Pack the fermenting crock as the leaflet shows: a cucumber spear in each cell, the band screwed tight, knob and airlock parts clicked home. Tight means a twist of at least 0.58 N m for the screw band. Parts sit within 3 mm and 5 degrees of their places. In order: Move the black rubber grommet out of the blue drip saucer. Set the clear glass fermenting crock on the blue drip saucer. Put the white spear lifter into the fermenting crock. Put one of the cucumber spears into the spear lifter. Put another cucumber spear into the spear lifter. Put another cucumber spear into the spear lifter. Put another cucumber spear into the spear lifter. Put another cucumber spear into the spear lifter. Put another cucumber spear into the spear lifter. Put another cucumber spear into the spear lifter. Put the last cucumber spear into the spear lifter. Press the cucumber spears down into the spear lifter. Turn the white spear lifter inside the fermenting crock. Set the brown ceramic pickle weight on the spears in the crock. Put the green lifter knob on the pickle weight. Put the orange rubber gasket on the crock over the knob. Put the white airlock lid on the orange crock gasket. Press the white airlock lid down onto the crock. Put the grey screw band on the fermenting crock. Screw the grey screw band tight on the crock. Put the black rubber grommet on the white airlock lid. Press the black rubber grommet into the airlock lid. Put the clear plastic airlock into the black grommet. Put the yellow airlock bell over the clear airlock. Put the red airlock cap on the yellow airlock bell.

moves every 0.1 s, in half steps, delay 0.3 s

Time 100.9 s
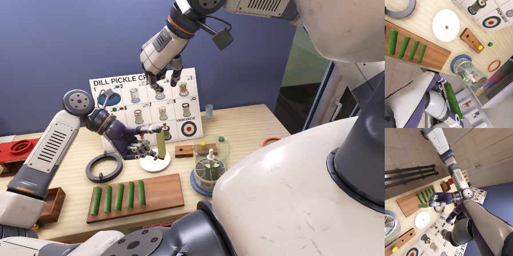C539 R482564363496590544416520450009t515530624i516564626m506544574r490540566l478540559e578528383 L474600354598503482503400498067t515510624i516399625m506455562r490457556l478458551e413599285

R497542468500460500500e488538507
R500520484500480500500e493518502
Lt501486503i499514502
hold
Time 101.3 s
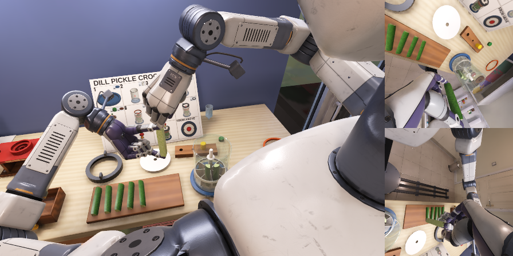C539 R481579352475590536451521415009t515530624i516564626m506544574r490540566l478540559e575544388 L474599354599500484500400501067t515510624i516399625m506455562r490457556l478458551e412599284

hold
Rt500499500i500501500
R498506501t500498500i500502500
R497510503500500502500
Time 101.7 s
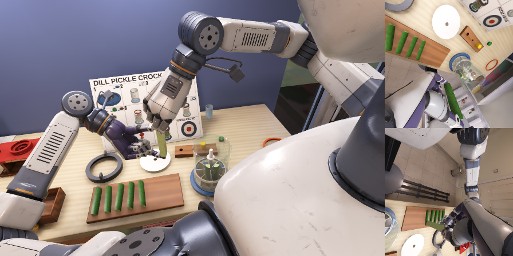C539 R481580351473590535456521413009t515530624i516564626m506544574r490540566l478540559e575547388 L474599354599500484500400500067t515509624i514400625m506455562r490457556l478458551e413599284

R494518507501498502500i499502500
R491522510501498502500t500499500
R489524510501498502500
R489520510m500499500
